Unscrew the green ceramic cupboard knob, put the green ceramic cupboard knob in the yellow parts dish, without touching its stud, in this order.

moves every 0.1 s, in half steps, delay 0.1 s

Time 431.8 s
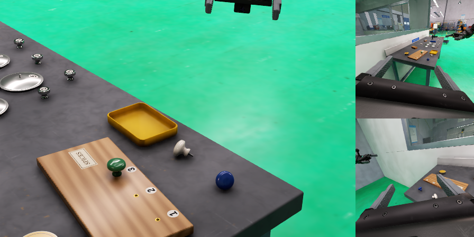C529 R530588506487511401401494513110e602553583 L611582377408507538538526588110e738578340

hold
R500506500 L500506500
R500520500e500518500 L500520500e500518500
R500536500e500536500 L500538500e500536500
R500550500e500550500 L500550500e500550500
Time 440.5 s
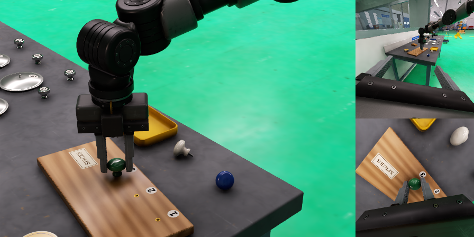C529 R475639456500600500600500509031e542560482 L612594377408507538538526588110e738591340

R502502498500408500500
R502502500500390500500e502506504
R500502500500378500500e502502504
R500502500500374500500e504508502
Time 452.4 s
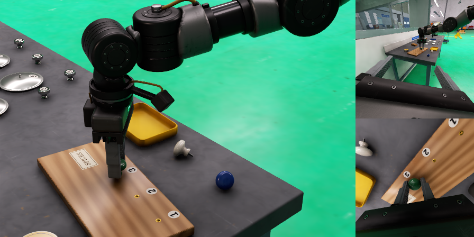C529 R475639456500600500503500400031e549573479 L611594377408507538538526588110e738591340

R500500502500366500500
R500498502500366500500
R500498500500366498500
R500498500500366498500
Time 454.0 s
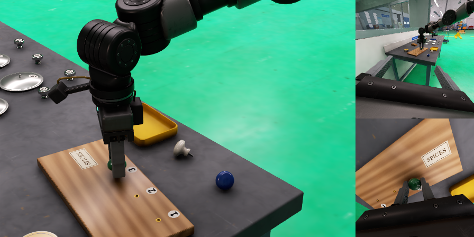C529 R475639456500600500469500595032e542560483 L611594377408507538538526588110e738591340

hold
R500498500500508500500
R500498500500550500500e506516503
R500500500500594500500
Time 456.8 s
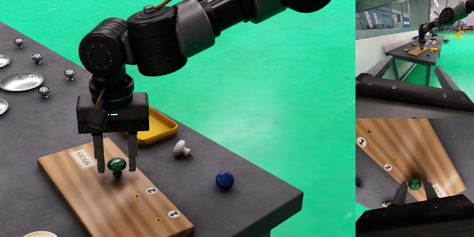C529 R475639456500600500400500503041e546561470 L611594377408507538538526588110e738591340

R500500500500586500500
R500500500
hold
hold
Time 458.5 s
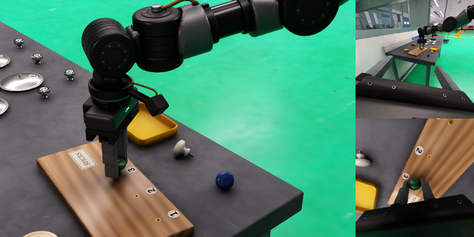C529 R475639456500600500481500402031e549572478 L611594377408507538538526588110e738591340

R500498502500366500500
R500498502500366500500
R502498500500366500500
R502498500500366500500
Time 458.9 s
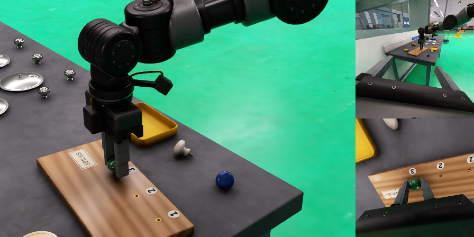C529 R475639456500600500563500422031e546569482 L611594377408507538538526588110e738591340

R500498500500366500500
R500498500500366500500e486468499
R500498500500366500500e494484501
R500498500500368500500e498496498
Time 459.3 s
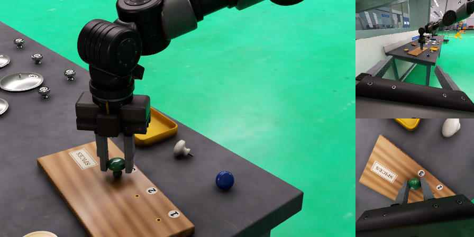C529 R475639456500600500600500498031e542561483 L611594377408507538538526588110e738591340

R500498500500366500500e500500500
R500498500500366500500e502502500
R500498500500364500500e500498500
R500498500500366500500e500498500
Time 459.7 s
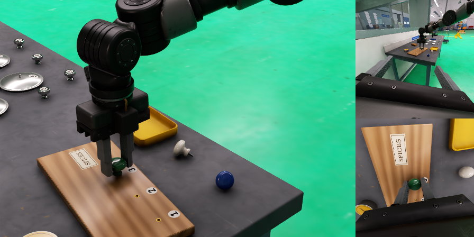C529 R475639456500600500567500575031e542561483 L611594377408507538538526588110e738591340

R500498500500366500500e500498500
R500498500500368500500e500500500
R500498500500374500510
R500498500500414500500
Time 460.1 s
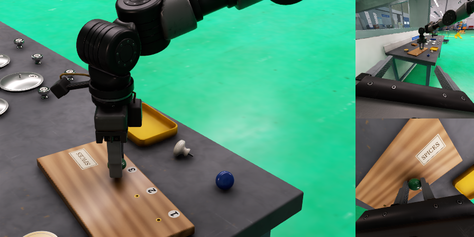C529 R475639456500600500487500599031e542560483 L611594377408507538538526588110e738591340

R500498500500460500500
hold
R500500500500506500500
R500500500500548500500
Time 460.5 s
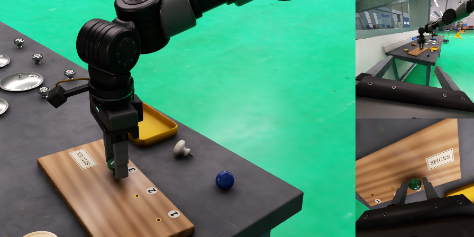C529 R475639456500600500460500592041e541559482 L611594377408507538538526588110e738591340

R500500500500594500500e510526505
R500500500500626500500
R500500500500632500500
R500500500500634500500
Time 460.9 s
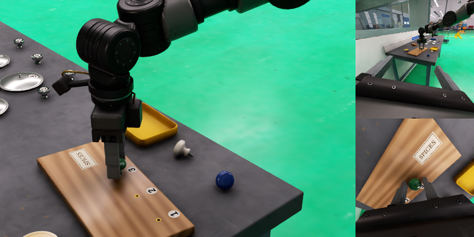C529 R475639456500600500519500598041e542562483 L611594377408507538538526588110e738591340

R502502500500634500500
R502500500500634500500
R502500500500634500500
R500500500502634500500
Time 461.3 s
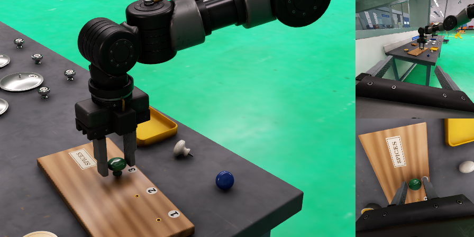C529 R475639456500600499587500550041e546570482 L611594377408507538538526588110e738591340

R500500500502634500500
R500500500502634500500e510500471
R502500500500634500500
R500500500500632500500
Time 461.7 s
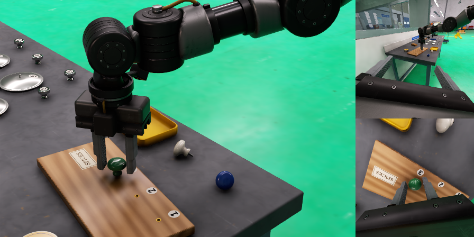C529 R475639456500600500594500465041e549573478 L611594377408507538538526588110e738591340

R500500500502634500500
R498498500502634500500
R500498500502634500500
R502500500500632500500
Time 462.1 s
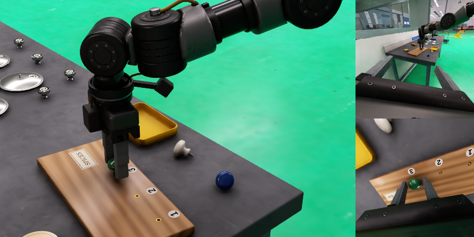C529 R475639456500600500534500406041e548568472 L611594377408507538538526588110e738591340

R502498500500634500500e487462489
R500500500500634500500e492478497
R498498502502634500500e496492500
R500500502500632500500e500500500
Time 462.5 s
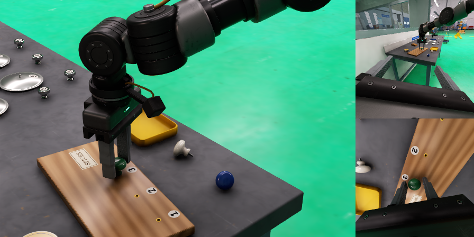C529 R475639456500600500450500413041e546561470 L611594377408507538538526588110e738590340

R500500500500634500500e500502500
R500500500500634500500e500500500
R500500500500636500500e500502500
R500498500500634500500e500500500
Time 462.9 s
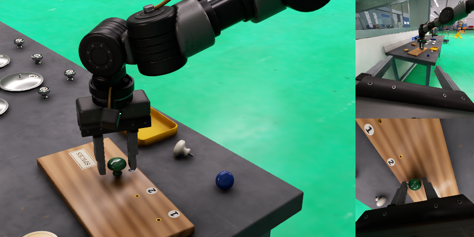C529 R475639456500600500402500482041e546561470 L611594377408507538538526588110e738591340

R500500500500626500485e502504502
R500500500500586500500
hold
hold
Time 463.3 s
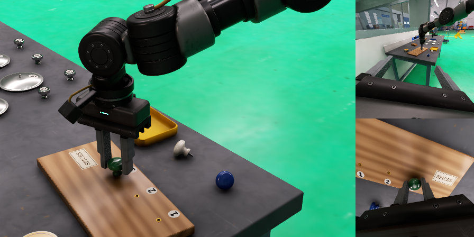C529 R475639456500600500413500549031e546561470 L611594377408507538538527588110e738591340

hold
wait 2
R500500500500452500500
R500500500500404500500e515540511
R500500500500370500500
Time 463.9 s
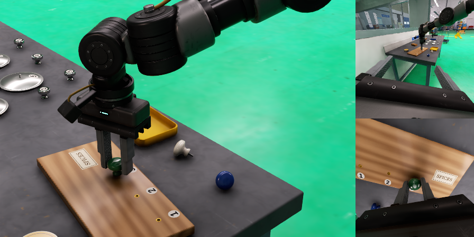C529 R475639456500600500410500543031e546561470 L611594377408507538538526588110e738591340

R500500500500366500500
R500500500500366500500
R500500502500366500500
R500500502500366500500
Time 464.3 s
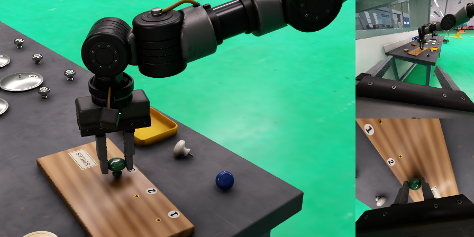C529 R475639456500600500408500461031e549570474 L611594377408507538538526588110e738591340

R500500502500366500500
R500500502500366500500
R500500502500366500500
R500500502500366500500
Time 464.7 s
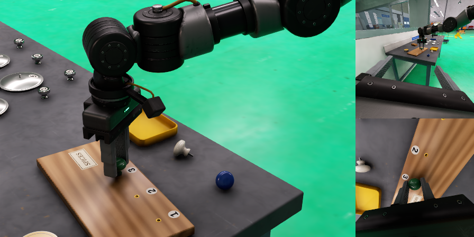C529 R475639456500600500471500404031e549573478 L611594377408507538538526588110e738591340

R500500502500366500500
R500500502500366500500
R500500502500368500500
R500500502500368500500
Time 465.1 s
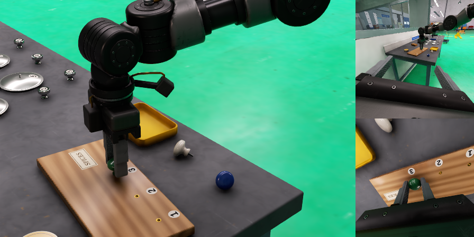C529 R475639456500600500554500416031e546569482 L611594377408507538538526588110e738591340

R500500502500368500500
R500500502500366500500e486468497
R500500502502366500500e496488498
R500500502502366500500e498494496
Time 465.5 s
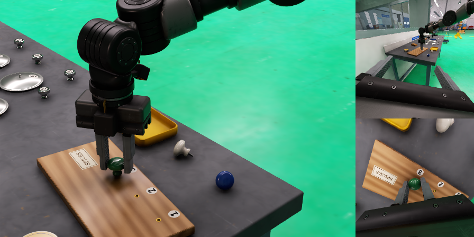C529 R475639456500600499599500486031e542561483 L611594377408507538538526588110e738591340

R500500500500368500500e500500500
R500500500500366500500e500500500
R500500500500364500500e500500500
R500500500500364500500e500500500
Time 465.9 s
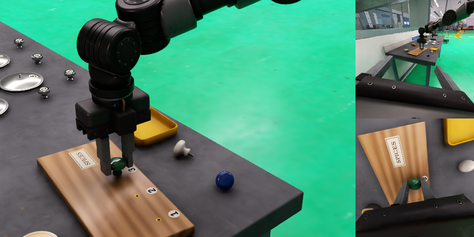C529 R475639456500600500575500566031e542560483 L611594377408507538538526588110e738591340

R500500500500364500500e500500500
R500500500500366500500e502502500
R500500500500374500510
R500500500500414500500
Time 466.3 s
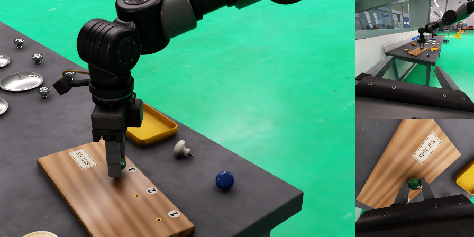C529 R475639456500600500498500600031e542560483 L611594377408507538538527588110e738591340

R500500500500460500500
hold
R500498500500506500500
R500498500500548500500
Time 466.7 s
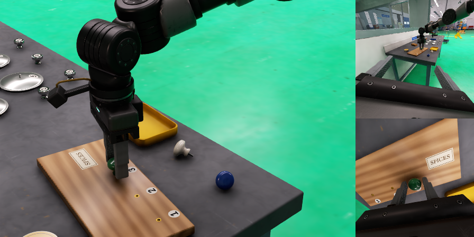C529 R475639456500600500460500592041e541559482 L611594377408507538538526588110e738591340

R500500500500594500500
R500500500500626500500e516538505
R500500500500634500500
R500500502500634500500
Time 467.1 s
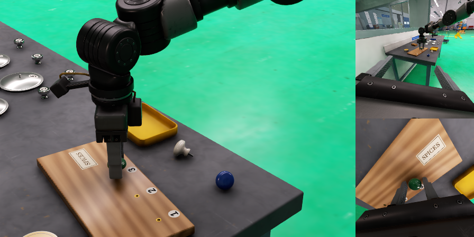C529 R475638456500600500507500600041e542562483 L611594377408507538538526588110e738591340

R500500500500634500500
R500500500500634500500
R500500500500634500500
R502502500502634500500
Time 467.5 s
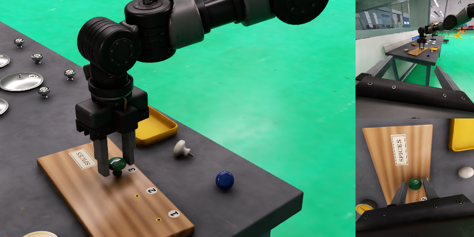C529 R475638456500600499581500559041e546570482 L611594377408507538538526588110e738591340

R500500500502634500500
R502500498502634500500
R500500500500634500500
R500500500500634500500e499480470
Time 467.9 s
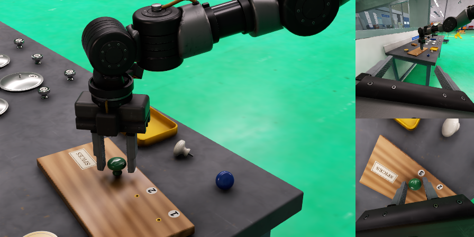C529 R475639456500600500597500476041e549572478 L611594377408507538538526588110e738591340

R500500500500632500500
R500498500502634500500
R502500500502634500500
R500498500502634500500
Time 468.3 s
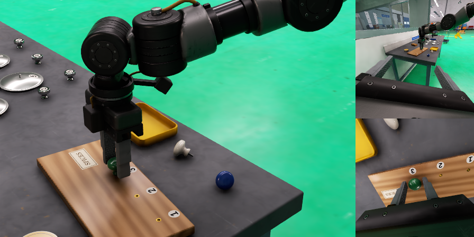C529 R475639456500600499545499410041e548568473 L611594377408507538538526588110e738591340

R500498502502632500500e485462489
R500498502500634500500e492480497
R500500502500634500500e498494500
R500500500500634500500e500498500
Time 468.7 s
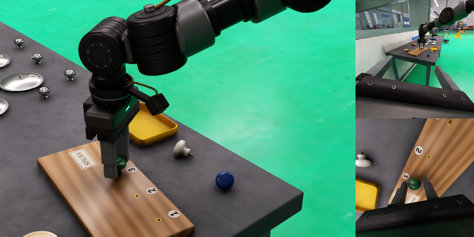C529 R475639456500600500460500408041e546561470 L611594377408507538538526588110e738591340

R500500500500634500500e500500500
R500500500500634500500e500504500
R500500500500634500500e500500500
R500500500500634500500e500500500
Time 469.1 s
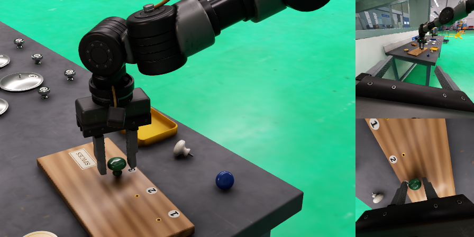C529 R475639456500600500404500471041e546561470 L611594377408507538538526588110e738591340

R500498500500624500485e500498500
R500500500500586500500
hold
hold
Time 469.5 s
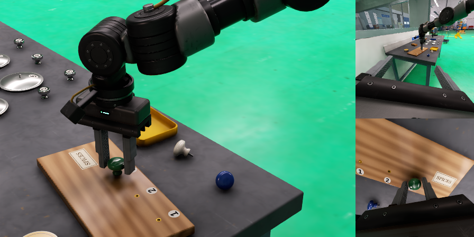C529 R475639456500600500411500546031e545560470 L611594377408507538538527588110e738591340

hold
hold
hold
R500500500500452502500
R498500500500404502500e515538507
